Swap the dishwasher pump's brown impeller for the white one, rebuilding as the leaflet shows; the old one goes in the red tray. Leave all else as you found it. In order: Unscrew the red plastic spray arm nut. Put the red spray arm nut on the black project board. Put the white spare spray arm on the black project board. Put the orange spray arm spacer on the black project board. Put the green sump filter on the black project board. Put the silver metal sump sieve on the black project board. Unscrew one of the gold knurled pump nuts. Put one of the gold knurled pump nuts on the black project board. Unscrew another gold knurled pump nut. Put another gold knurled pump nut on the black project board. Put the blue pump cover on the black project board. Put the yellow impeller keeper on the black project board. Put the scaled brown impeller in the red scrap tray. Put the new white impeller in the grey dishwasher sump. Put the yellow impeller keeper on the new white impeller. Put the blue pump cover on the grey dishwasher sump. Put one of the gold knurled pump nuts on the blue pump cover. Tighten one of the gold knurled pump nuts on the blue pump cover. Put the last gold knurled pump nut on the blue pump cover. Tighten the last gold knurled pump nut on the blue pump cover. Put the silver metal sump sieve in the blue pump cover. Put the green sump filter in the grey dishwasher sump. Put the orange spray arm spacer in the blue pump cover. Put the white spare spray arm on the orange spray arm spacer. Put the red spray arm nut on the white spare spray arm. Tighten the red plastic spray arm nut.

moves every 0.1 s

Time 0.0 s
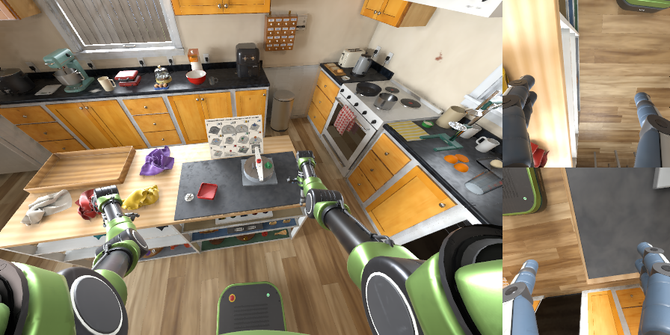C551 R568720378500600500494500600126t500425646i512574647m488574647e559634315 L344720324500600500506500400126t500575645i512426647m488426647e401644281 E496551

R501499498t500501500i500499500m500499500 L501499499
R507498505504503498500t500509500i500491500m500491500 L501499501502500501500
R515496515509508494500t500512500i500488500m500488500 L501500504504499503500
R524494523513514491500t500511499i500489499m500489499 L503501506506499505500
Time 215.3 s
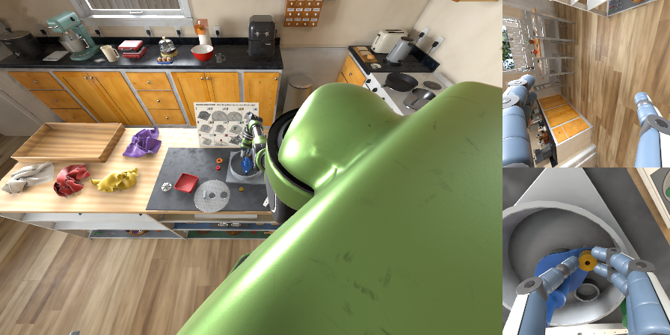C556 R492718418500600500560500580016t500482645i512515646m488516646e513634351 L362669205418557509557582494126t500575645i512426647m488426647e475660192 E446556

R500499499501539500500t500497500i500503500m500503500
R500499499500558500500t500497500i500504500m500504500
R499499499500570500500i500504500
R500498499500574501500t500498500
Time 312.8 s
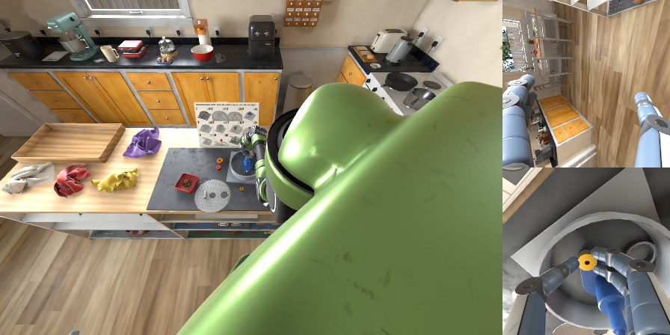C556 R492718418501600499580498439015t500483645i512515646m488515647e516653324 L362669206418557509557582494126t500575645i512426647m488426647e475660192 E446556

R499498500502528501500
hold
R500498499
Rt500507497
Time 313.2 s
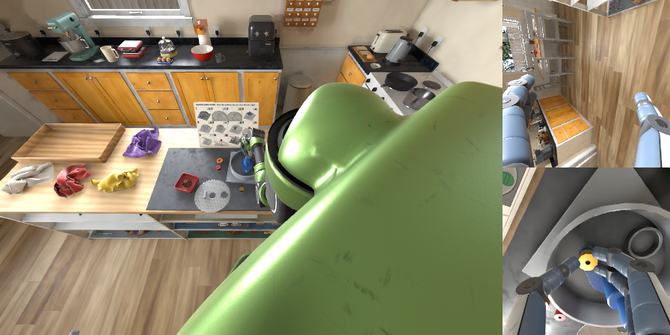C556 R492718419500600500569500428015t500483645i512516646m488516647e516655321 L362669206418557509557582494126t500575645i512426647m488426647e474660193 E446556

Rt500506498i500495499m500494498
R500498499500499500500t500503499i500498499m500497499
R500498499500497500500t500500501i500499500m500499500
R500499498500484500500t500499500i500501500m500501500
R500499498500462500500t500497500i500502500m500502500
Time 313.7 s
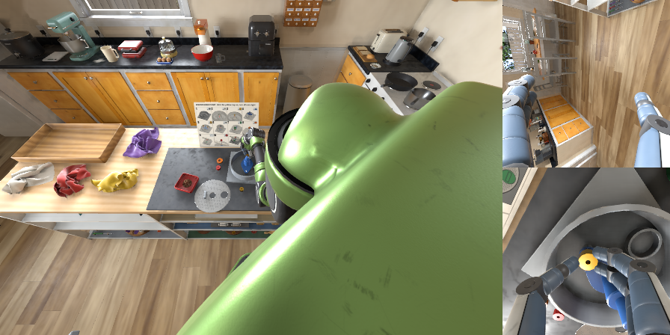C556 R492718419500600500573500431017t500482645i512517647m488517647e516655321 L362669206418557509557582494126t500575645i512426647m488426647e474660193 E446556

R500499498500442500500t500496499i500504499m500504499
R500499498500430500500m500504500
R500499499500426501500i500502500
R501498499500425501500t500499500i500502500m500503500
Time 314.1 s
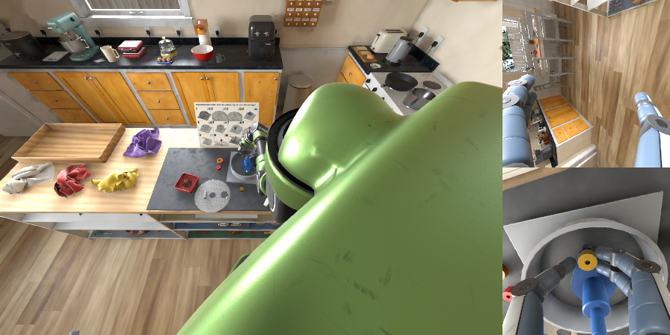C556 R492718418502600500599498484024t500479645i512520646m488520647e516649332 L362669206418557509557582494126t500575645i512426647m488426647e474660193 E446556

R501498498499424501500t500499501i500501501m500502500
R500498497499424501500t500499501i500501501
R500497496498437501500
R500497497498460501500
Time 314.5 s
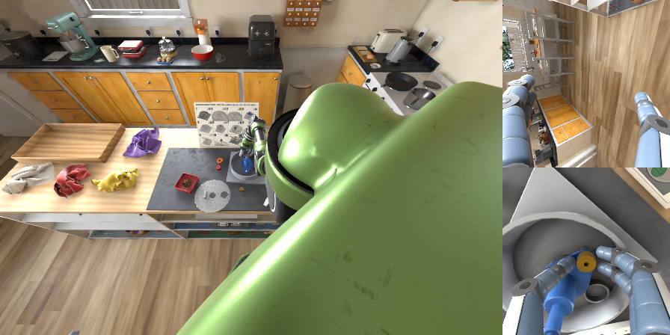C556 R492718418500600501577499564027t500477645i512522647m488522647e514637347 L362669206418557509557582494126t500575645i512426647m488426647e474660192 E446556

R500497497
hold
hold
hold
